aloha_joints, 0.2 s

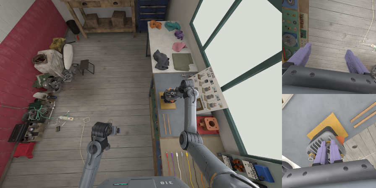R joints 20 3 14 76 -20 -96 -57, 535 -332 227, 0 0 -100, -89 46 0, 12. L joints -29 7 -11 135 1 -105 12, 250 200 288, 0 0 -100, 0 100 0, 94. Torso joints 778. Base. Head -2 66. Camera 219 -2 1008, 40 -1 -92, -3 -100 0
[-0.507, 0.120, -0.199, 2.358, 0.026, -1.839, 0.207, 1.00, 0.340, 0.049, 0.245, 1.323, -0.346, -1.672, -0.992, 0.13, 0.778, 0.000, 0.000, 0.000, -0.027, 1.156]

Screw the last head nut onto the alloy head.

[-0.506, 0.120, -0.199, 2.359, 0.026, -1.840, 0.207, 1.00, 0.328, 0.054, 0.188, 1.335, -0.119, -1.670, -0.679, 0.00, 0.778, 0.000, 0.000, 0.000, -0.027, 1.156]
